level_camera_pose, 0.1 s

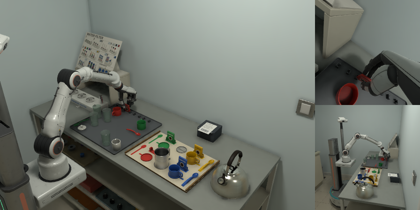R -233 1049 1911, -1 100 0, 67 1 74, 23, tips 21 45 177, 33 89 178, 9 88 177, -14 57 94, -31 56 84. Base. Camera 1113, 0 48 88, 100 1 0
R442762728499600500567501574023t500500500i500500500m500500500r500500500l500500500 B500500500

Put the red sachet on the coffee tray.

R442762728499600500567501574020t500503500i500497500m500498500
